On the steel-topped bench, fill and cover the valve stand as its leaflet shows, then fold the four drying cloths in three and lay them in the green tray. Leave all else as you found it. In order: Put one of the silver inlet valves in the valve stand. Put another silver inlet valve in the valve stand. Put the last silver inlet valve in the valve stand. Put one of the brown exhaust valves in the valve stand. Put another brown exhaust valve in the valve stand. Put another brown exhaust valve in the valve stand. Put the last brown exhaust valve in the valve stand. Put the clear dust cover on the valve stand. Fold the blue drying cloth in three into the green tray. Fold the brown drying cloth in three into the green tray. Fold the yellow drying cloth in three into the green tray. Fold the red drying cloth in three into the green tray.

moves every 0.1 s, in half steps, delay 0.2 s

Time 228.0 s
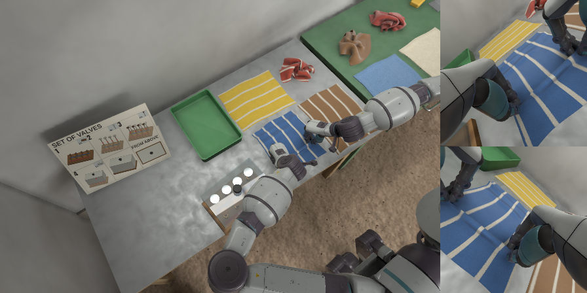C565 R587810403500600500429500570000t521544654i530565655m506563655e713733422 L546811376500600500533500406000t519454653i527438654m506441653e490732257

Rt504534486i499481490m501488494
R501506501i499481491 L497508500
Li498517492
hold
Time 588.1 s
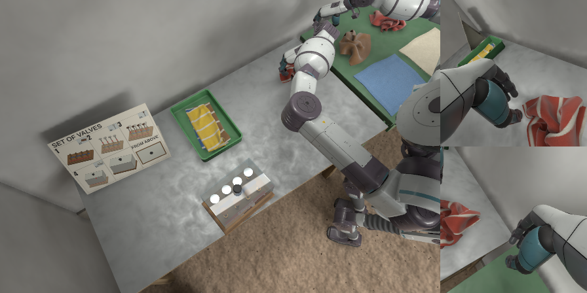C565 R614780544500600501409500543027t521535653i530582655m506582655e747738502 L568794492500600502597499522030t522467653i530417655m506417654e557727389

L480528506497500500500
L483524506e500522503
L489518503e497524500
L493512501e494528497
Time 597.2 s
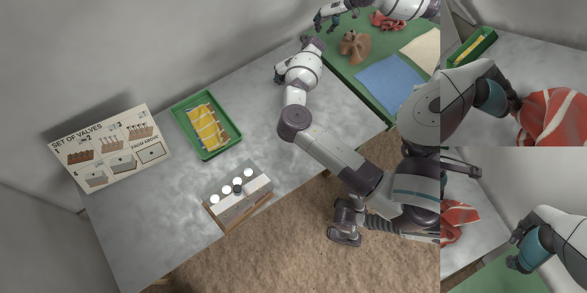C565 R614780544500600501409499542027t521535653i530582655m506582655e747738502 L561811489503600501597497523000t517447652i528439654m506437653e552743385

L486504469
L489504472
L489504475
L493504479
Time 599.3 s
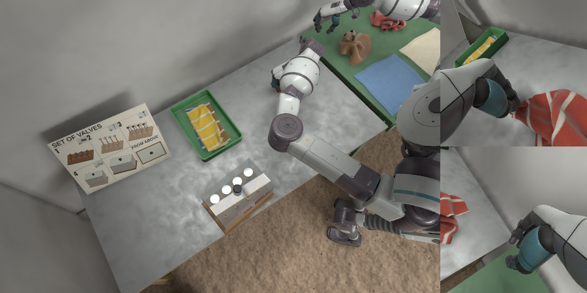C565 R614780544500600501409500543027t521535653i530582655m506582655e747738502 L556804478503600500597497523000t518447653i529438654m506436654e544741376

Lm500502499
Lt503496498i500503499m500501499
Lt502500499i501500500m499500500
hold
Rt500499500m500501500
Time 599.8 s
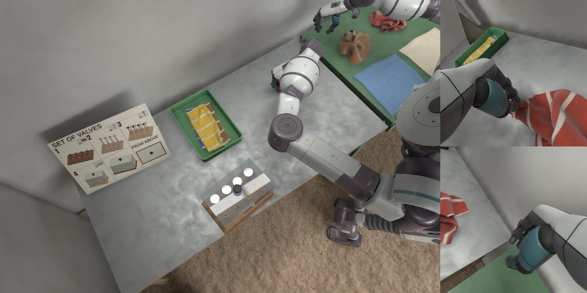C565 R614780544500600501409500542027t521535653i530582655m506582655e747738502 L556804478503600500597497523000t518447652i530436654m506436654e544741376

R493500496500496500500t500497500i500502500m500503500 Lt502504501i501496501m500496501
R482502490500490500500 L500498500t502513501i500487502m500488501
R469504483500484500500 L499498499500500503500t501522501i500480501m500480502
R458506477499480499500 L499496499i499482501m501483500
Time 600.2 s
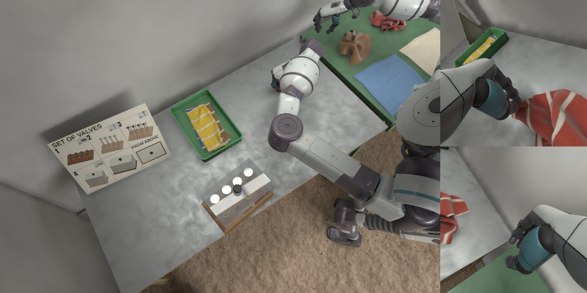C565 R614780543500600501409499541029t521533653i530583655m506583655e746738502 L556804478503600500597497523000t519449652i532434655m505434654e544741376

R452506475499476499500 L500498497t500512500i499489499
R450508473499474501500 L500496497t501504500
R453510476499474501500
R453510476500476500500 L499496499499500501500
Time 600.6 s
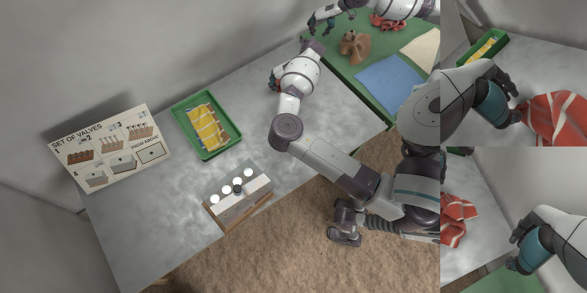C565 R605781539500600500404500527032t521532653i530584655m506585655e739739506 L556803478502600500597498523034t520469653i531415655m506415655e544740376

R453512476500476500500 L499496499t501499501i499501500
R453514476500474500500 L499496499t501499500
R456516476499474501500 L499496496
R458516477499476501500 L500496497e500490500
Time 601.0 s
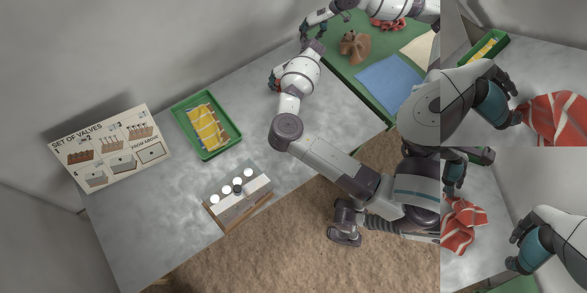C565 R596783534500600500400500510032t521532653i530584655m506585655e730740510 L556802477501600500597499523034t521470653i530415655m506415655e544740376

R462516482500478500500 L500496497500500503500
R467514485500482500500
R475512486500486500500 L499498499
R482508490500490500500
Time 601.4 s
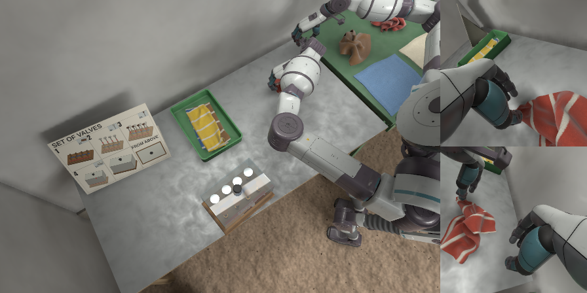C565 R587786529500600501400500493032t521532653i530584655m506585655e723741513 L556802477500600500597500523033t521469653i530415655m506415655e544738376

R489504494500494500500
hold
hold
hold
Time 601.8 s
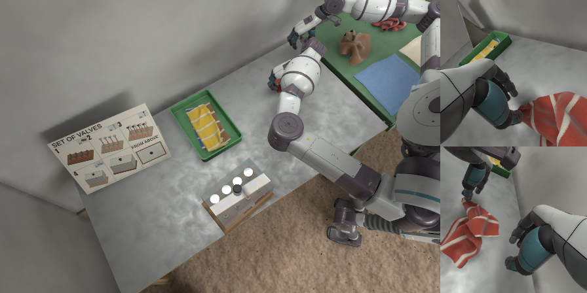C565 R584787528500600500401500487032t521532653i530584655m506585655e720742514 L555801477500600500597500523033t521469653i530415655m506415655e544738376

L497502497499500501500
L493506493499500504500
L489510489500500506500
L486514486499498507500
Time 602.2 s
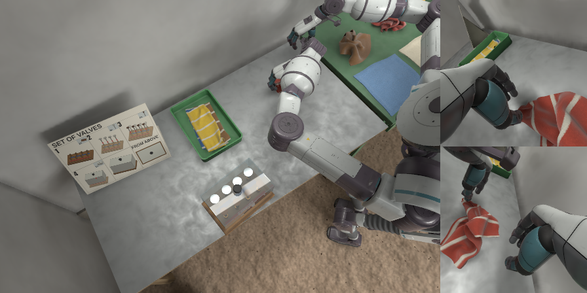C565 R584787528500600500401500487032t521532653i530584655m506585655e720742514 L555802476499600499597501523033t521469653i530415655m506415655e544738375

L484518484499498507500
L486522486497500506500
L486524489499500504500
L489522492499500504500
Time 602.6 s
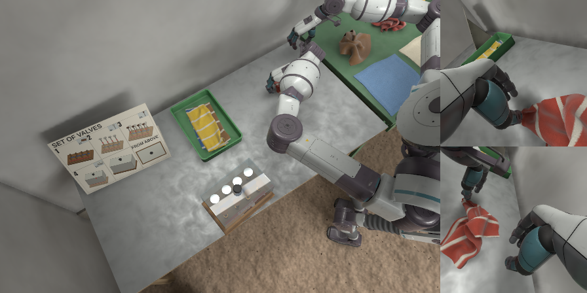C565 R584787528500600500401500487032t521532653i530584655m506585655e720742514 L552805473494600498597506524033t521469653i530415655m506415655e543739374

L493520493
L494516494
hold
hold
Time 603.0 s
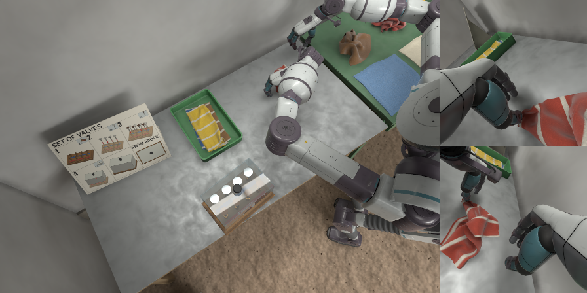C565 R584787528500600500401500487032t521532653i530584655m506585655e720742514 L550809471492600498597508524033t521469653i530415655m506415655e542741373

hold
L500500500
L500502500
hold
L500504500
L500504500
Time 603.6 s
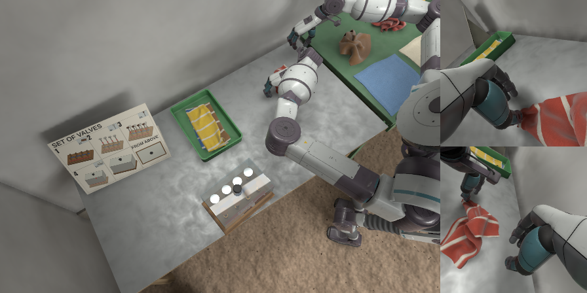C565 R584787528500600500401500487032t521532653i530584655m506585655e720742514 L550810471492600497597508524033t521469653i530415655m506415655e542742373

L500504500
L499504499
L496504496
L491504492
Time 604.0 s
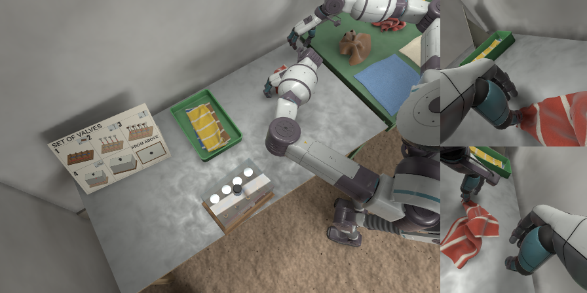C565 R584787528500600500401500487032t521532653i530584655m506585655e720742514 L550811471492600497597508524033t521469653i530415655m506415655e542742373

L487504487
L483504483
L480502480
L479502476t499501501
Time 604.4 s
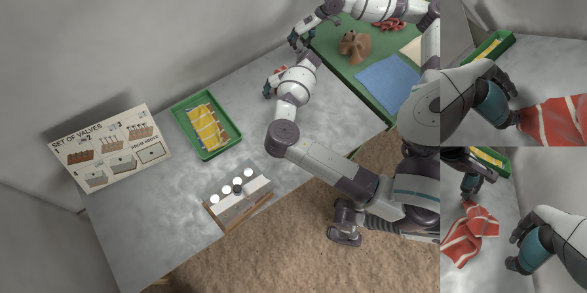C565 R584787528500600500401500487032t521532653i530584655m506585655e720742514 L548811469493600498597508524033t522469653i530415655m506415655e540742370

L477502475
L477502475
L479502476
L479502479
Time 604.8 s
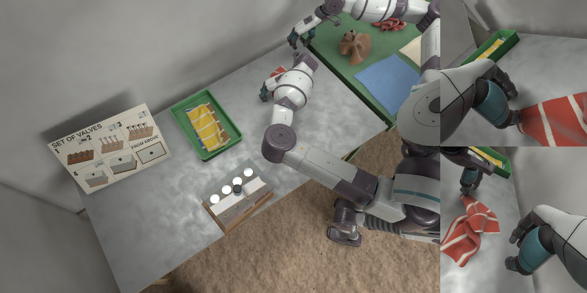C565 R584787528500600500401500487032t521532653i530584655m506585655e720742514 L543811464493600498597508524034t521470654i530415655m506415655e537742365

L482502482t500499500
L484502484
L489502486
L490502490
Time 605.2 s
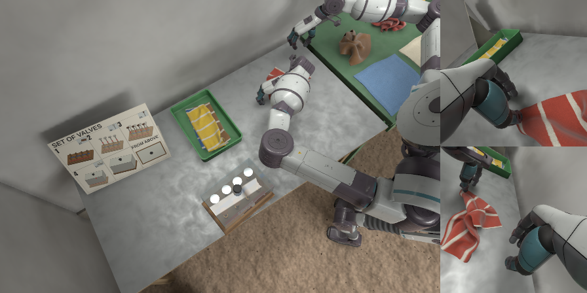C565 R584787528500600500401500487032t521532653i530584655m506585655e720742514 L540811460493600498597508524034t521469654i530415655m506415655e534742360

L493502493
hold
Lt500500499
hold
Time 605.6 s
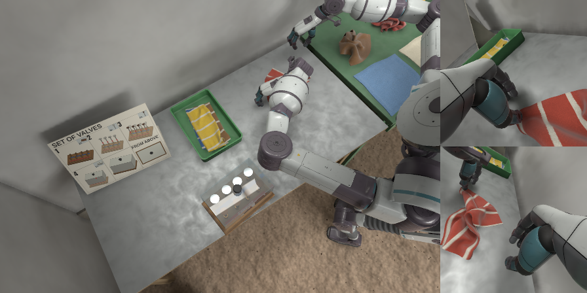C565 R584787528500600500401500487032t521532653i530584655m506585655e720742514 L538811459493600498597508524033t521469653i530415655m506415655e533742359

Lt500500499
hold
L500498500
L501494501e503482506
L503488503e503472506
L504480504501498499500t500500501e504464507
L504476504500498497500e504462504
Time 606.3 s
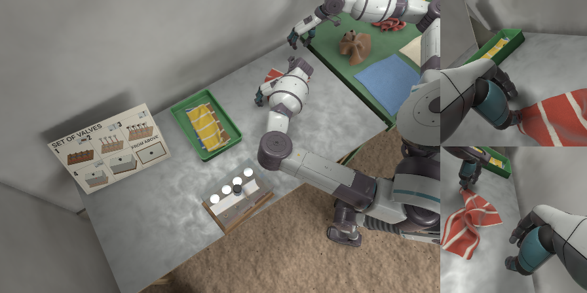C565 R584787528500600500401500487032t521532653i530584655m506585655e720742514 L538810459492600498597508524033t521469653i530415655m506415655e534740359

L506476506501496496500e506462506
L509480508501496496500e509468511
L511484511501496493500e509472511
L514486514501496493500e511476517
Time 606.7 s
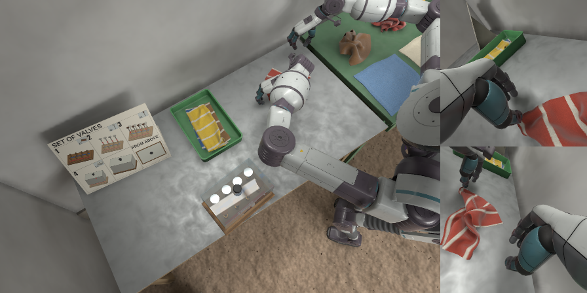C565 R584787528500600500401500487032t521532653i530584655m506585655e720742514 L539806460494600498596506526034t521469654i530415655m506415655e535733361

L516488516500496494500e513480518
L514492514501496496500e510492516
L511494511e506506511
L507498507501498499500e500516503
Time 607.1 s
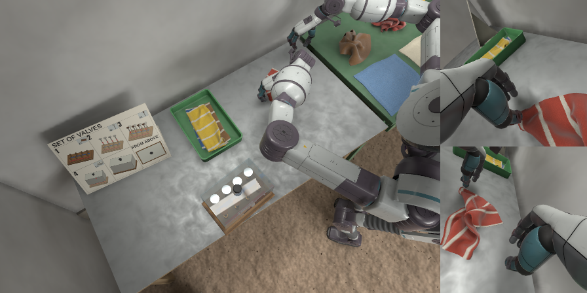C565 R584787528500600500401500487032t521532653i530584655m506585655e720742514 L542803463498600499596502528033t521469654i530415655m506415655e537729364

Le501508504
L500500500
hold
hold
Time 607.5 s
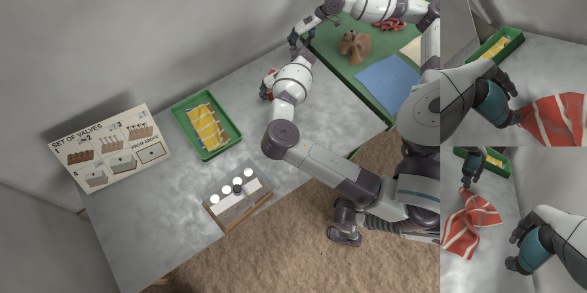C565 R584787528500600500401500487032t521532653i530584655m506585655e720742514 L544803464499600499595501530033t521469654i530415655m506415655e537730364

L506504506500500497500
L510508513
L514514517501500496500
L511518514
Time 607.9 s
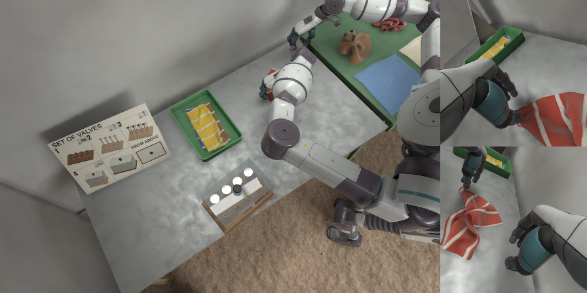C565 R584787528500600500401500487032t521532653i530584655m506585655e720742514 L544803465500600499595500530033t521469654i530415655m506415655e538731365

L509524508
L504526504501500499500e499534501
L503524503e497540500
L499518501e499538501
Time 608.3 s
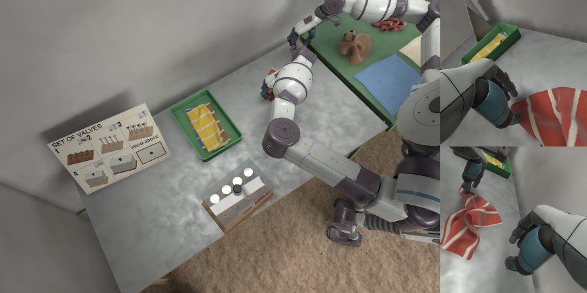C565 R584787528500600500401500487032t521532653i530584655m506585655e720742514 L547807467502600500595498530033t521469654i530415655m506415655e538735367

Le499520499
L500502500
hold
hold
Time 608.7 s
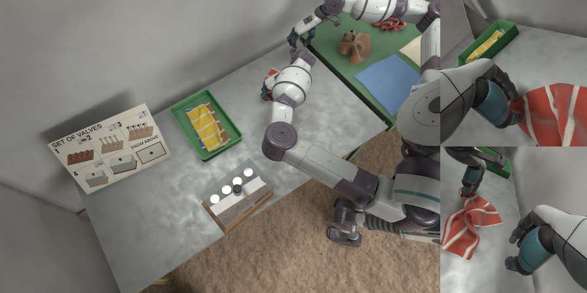C565 R584787528500600500401500487032t521532653i530584655m506585655e720742514 L547810467502600500595498530033t521469654i530415655m506415655e538740367

hold
L500502500
L500504500
L500506500
L500508500
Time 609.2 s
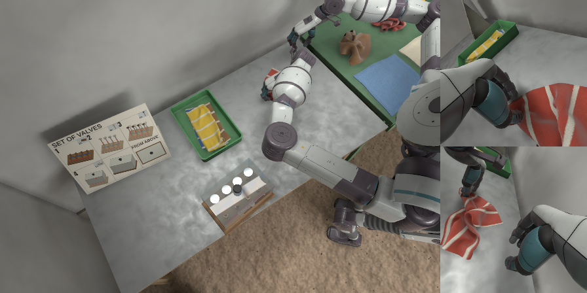C565 R584787528500600500401500487032t521532653i530584655m506585655e720742514 L547810467502600501595498530033t521469654i530415655m506415655e538740367

L500508500
L500508500
L500506500
L500508500
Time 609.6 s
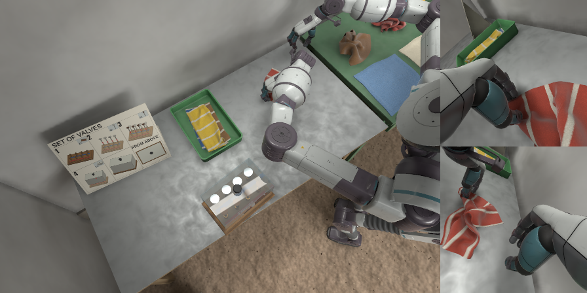C565 R584787528500600500401500487032t521532653i530584655m506585655e720742514 L547811467502600501595498530033t521469654i530416655m506415655e538741367

Li500499500
Lt500500499
hold
Li501499500
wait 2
L500506500497500500500
L501506501499500501500t500500501i500499501
L501506501499500501500
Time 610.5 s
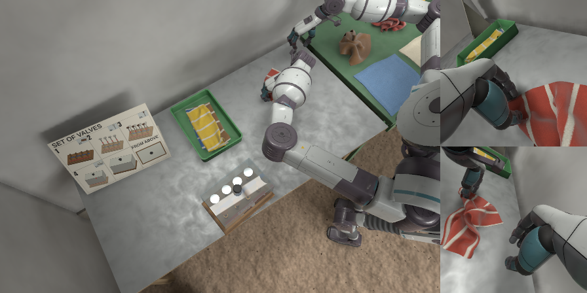C565 R584787528500600500401500487032t521532653i530584655m506585655e720742514 L547811467502600500595498530033t521469653i530416654m506415654e538741367

hold
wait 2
Lt501501500
hold
hold
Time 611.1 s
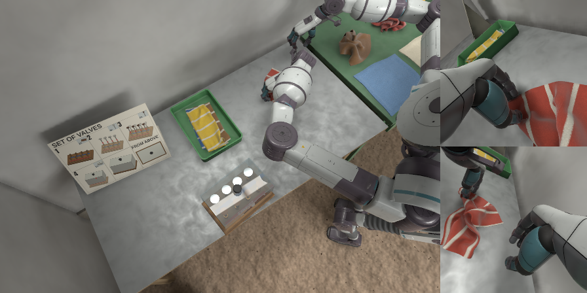C565 R584787528500600500401500487032t521532653i530584655m506585655e720742514 L547811467501600500595499530033t521469653i530415655m506415655e539741368

Lt500496500i500504500m500504500
Lt500495500i500506500m500505500
Li500506500m500505500
Lt500496500i500507500m500505500
Lt500496500i500507500m500505500
Lt500496500i500507499m500505500
Lt500496500i500508499m500506500
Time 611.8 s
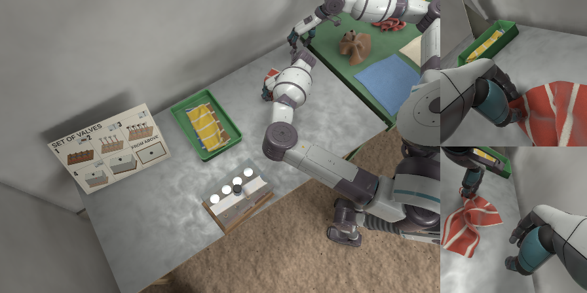C565 R584787528500600500401500487032t521532653i530584655m506585655e720742514 L547811467501600500595499530022t521464653i530421655m506421655e539741368

Lt500495500i500507500m500505500
L499506499i500505500m500506500
Lt500495500i500506500m500506500
Lt500495500i500507500m500506500
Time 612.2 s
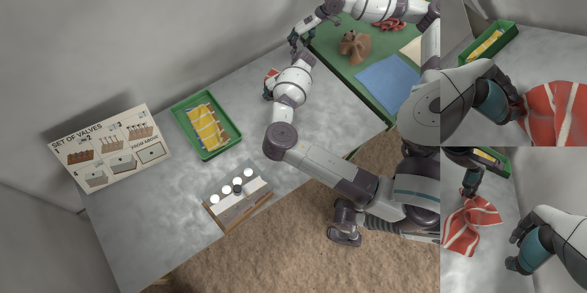C565 R584787528500600500401500487032t521532653i530584655m506585655e720742514 L547811468501600500595499530010t521459653i530430655m506428655e539741368

Lt500495500m500506500
Lt501494500i500506499m500506500
Lt501494500m500506500
Lt501497499m500502499
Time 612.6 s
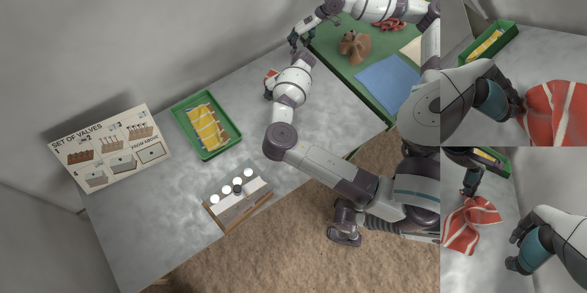C565 R584787528500600500401500487032t521532653i530584655m506585655e720742514 L547811467501600500595499530000t521455654i530436655m506435655e538741368

Lt502485495i499510496m500506497
Lt503474490i498516493m501510495
Lt504467486i498521490m501512494
hold
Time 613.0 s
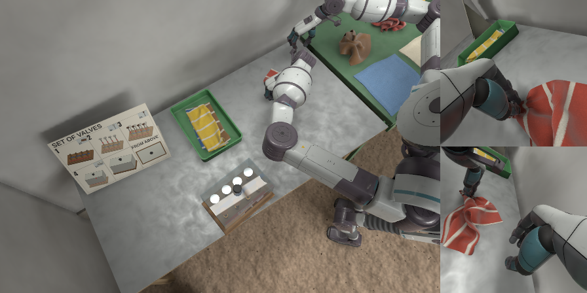C565 R584787528500600500401500487032t521532653i530584655m506585655e720742514 L547811467501600500595499530000t521454654i530438655m506437655e538741368

Lt505468487
Li499518492
hold
hold
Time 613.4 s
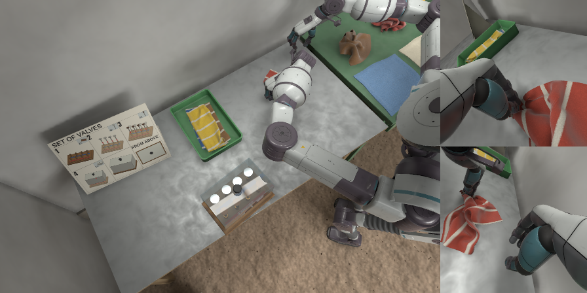C565 R584787528500600500401500487032t521532653i530584655m506585655e720742514 L547811467501600500595499530000t520450653i530441654m505439654e538741368

hold
L500498500
L500492500
L500484500
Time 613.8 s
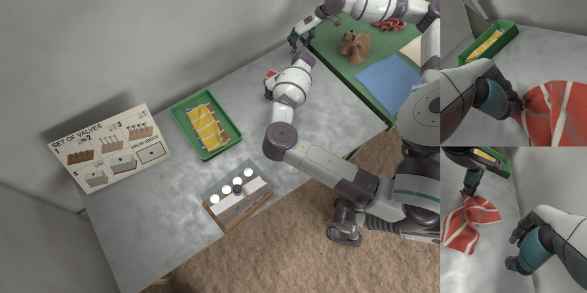C565 R584787528500600500401500487032t521532653i530584655m506585655e720742514 L547811467501600500595499530000t520450653i530440654m505439654e538741368

L500476500
L500470500
L500470500
L500476500
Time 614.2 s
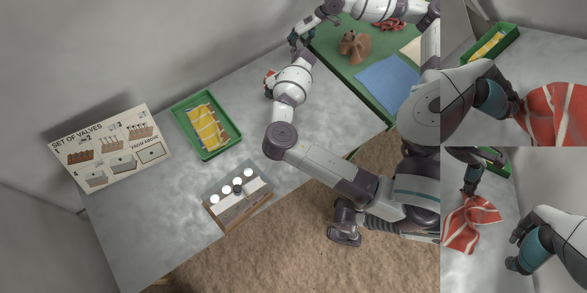C565 R584787528500600500401500487032t521532653i530584655m506585655e720742514 L547807467501600500595499530000t520450653i530440654m505439654e538739367

L500484500
L500492500
hold
hold
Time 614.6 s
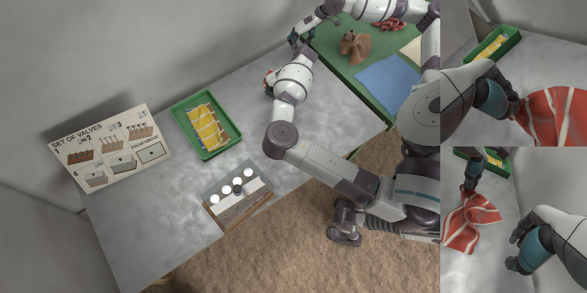C565 R584787528500600500401500487032t521532653i530584655m506585655e720742514 L547803467501600500595499530000t520450653i530440654m505439654e538737367

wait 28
R499500499m500499500 L500500500500502500500
R493500496500502500500t500498500i500502500m500502500 L497500497500506500500
R484502490500506500500 L493498496500510500500e493484487
R475504483500510500500 L487498493500516500500e489468477
R469506477500512500500 L483496492500522500500e489452475
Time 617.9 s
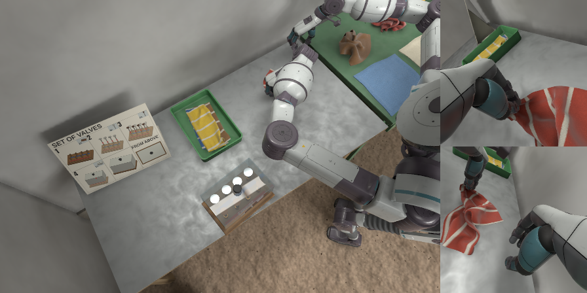C565 R583787527500600500401500488033t521531653i530585655m506585655e719742514 L547803467501600499596499527000t520450653i530440654m505439654e538736366

R467506476500514500500 L482494490501524501500e486458469
R466506477500516500500 L482496490501524501500
R465506476500516500500 L482498490500524500500
R463506475500516500500 L482498490500524500500
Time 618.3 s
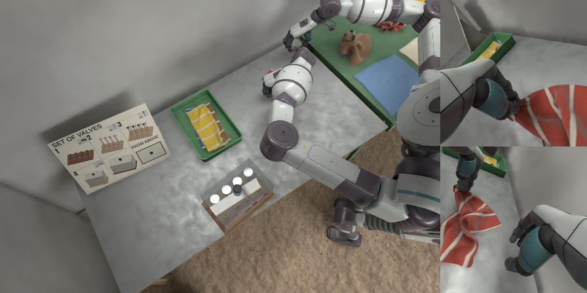C565 R577788523500600500400500497036t521530653i530586655m506587655e714743516 L543802465500600499599500513000t520450653i530440654m505439654e535729361

R465508476500516500500 L482496490501524499500
R466508475501514501500 L483498492501526499500e480506460
R467510476501514501500 L484498493501526499500e480514460
R467510476500516500500 L484500493500524500500e483508463
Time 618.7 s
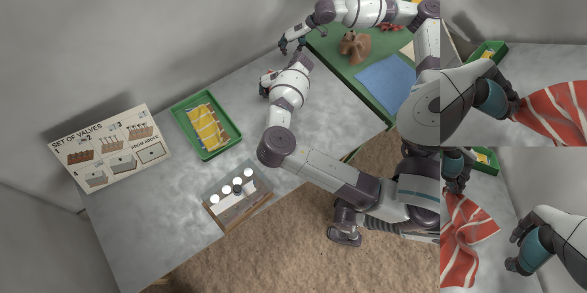C565 R570790518500600499400501508036t521530653i530586655m506587655e708744517 L540802464500600499600500496000t520450653i530440654m505439654e532729353

R467512476500516500500 L483502494501524501500e484504465
R467512476500516500500 L484502496501524501500e487496468
R469516477501514501500 L486504497501524499500
R469516477501514501500 L486500497501524499500
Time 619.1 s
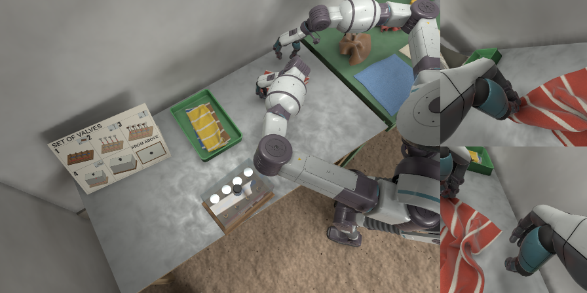C565 R564792513500600499402500519036t521530653i530586655m506587655e702745518 L536802462500600499598500478000t520450653i530440654m505439654e529730347

R472518477500516500500 L486504497501524499500
R472518477500516500500 L486502497500524500500
R473520479500516500500 L486504497500524500500
R474520477501514501500 L486502497500524500500
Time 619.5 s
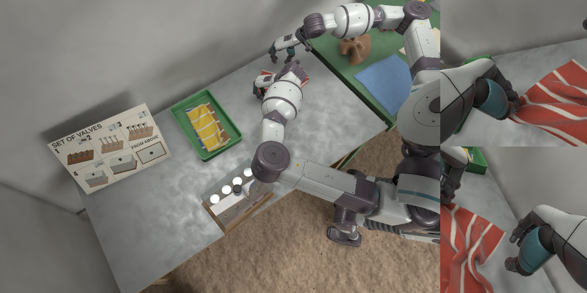C565 R558795509500600499404500530036t521530653i530586655m506587655e695747519 L534803462500600499593500462000t520450653i530440654m505439654e527730341

R477518480501514501500 L489502497501522499500e491498472
R482514484501510499500 L489502497501518499500
R487512490501508499500 L492502497501514499500
R490508493500506500500 L494502500501510499500
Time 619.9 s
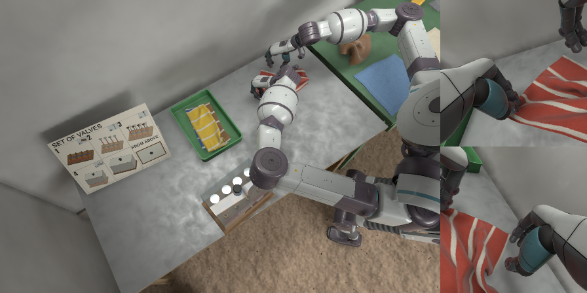C565 R552799505499600499408500539036t521530653i530586655m506587655e689749519 L531803461500600499585499448000t520450653i530440654m505440654e525730336

R494506497
R499502499
hold
hold
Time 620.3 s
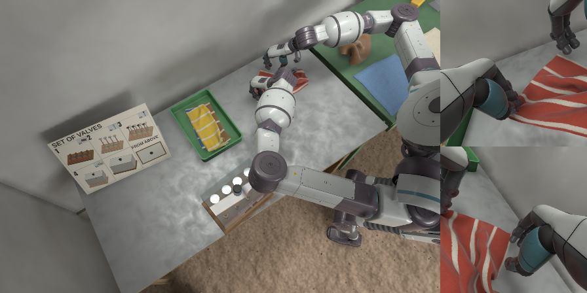C565 R551800503500600499409500542036t521530653i530586655m506587655e687750519 L530803461501600499582499443000t520450653i530440654m505439654e524731334

hold
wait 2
R494502500 L499500499
R489504500500498500500 L500500497
R480506497500496500500e484494501 L499500496
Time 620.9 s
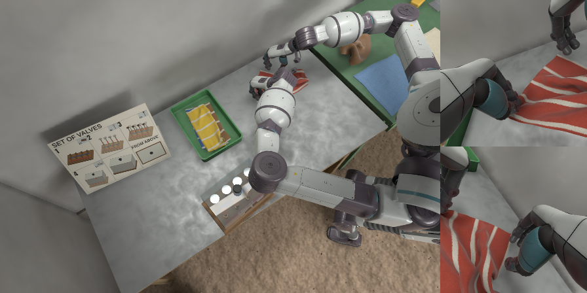C565 R551800503500600500409500542036t521530653i530586655m506587655e687750519 L530803461501600500582499443000t520450653i530440654m505439654e524731334

R476508496500496500500e482498501 L499500496
R473510496501496501500 L499500493
R475514497501494501500 L499500493
R476514499 L499500493
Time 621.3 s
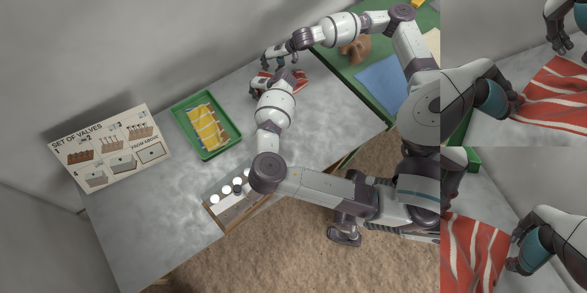C565 R546802503500600500408500539036t521530653i530586655m506587655e683750519 L530803460501600500582499443000t520450653i530440654m505439654e524731333

R477514497500496500500 L500500494
R480518497500496500500 L500500494
R482518499500496500500 L499500496
R484516499 L499500496500500503500
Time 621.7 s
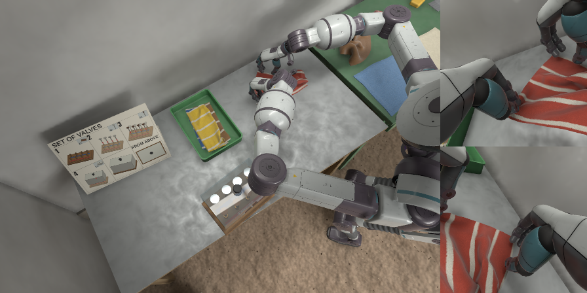C565 R542805502500600500407500536036t521530653i530586655m506587655e679751519 L530803459501600500582499443000t520450653i530440654m505439654e524731332

R489512500501498501500 L499500496
R494508500
hold
R500500500500500500500
